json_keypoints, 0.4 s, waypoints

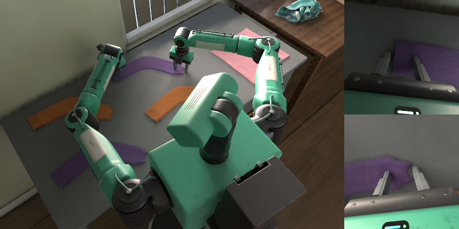R 662 -279 773, 3 2 -100, -80 -59 -3, 50. L 808 31 776, 32 -1 -95, 6 -100 2, 50. Base. Camera -195 271 1842, 49 -28 -83, -52 -86 -2
{"right": {"points": [658.3, -281.3, 893.2, 689.8, -258.5, 774.4, 633.9, -299.8, 772.0]}, "left": {"points": [770.5, 31.3, 889.6, 810.4, -4.4, 776.6, 806.4, 65.7, 774.9]}, "base": [0.0, 0.0, 0.000]}

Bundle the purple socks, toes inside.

{"right": {"points": [658.8, -281.6, 890.1, 677.0, -268.6, 770.8, 647.5, -290.5, 769.6]}, "left": {"points": [771.5, 30.7, 886.9, 809.6, 14.8, 773.2, 807.9, 45.6, 772.5]}}
